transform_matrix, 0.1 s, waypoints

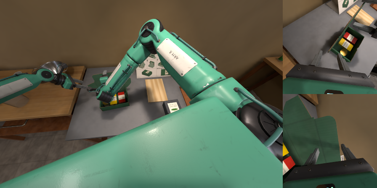R 648 24 253, 94 -15 -29, 29 -5 96, 76. L 678 206 222, 19 -56 -81, -95 -33 0, 52. Base. Head -22 57. Camera 123 -25 758, 50 -21 -84, -38 -93 0
right matrix: 0.154 0.289 0.945 0.648 0.988 -0.047 -0.147 0.024 0.002 0.956 -0.293 0.253; gripper: 0.076
left matrix: 0.266 -0.945 0.188 0.678 -0.765 -0.326 -0.555 0.206 0.586 0.004 -0.810 0.222; gripper: 0.052
base: 0.000 0.000 0.000
head: -0.387 0.995

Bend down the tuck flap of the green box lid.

right matrix: 0.147 0.284 0.948 0.650 0.989 -0.046 -0.140 0.025 0.004 0.958 -0.287 0.239
left matrix: 0.271 -0.943 0.192 0.677 -0.757 -0.332 -0.563 0.207 0.594 0.007 -0.804 0.223; gripper: 0.051
head: -0.385 0.994
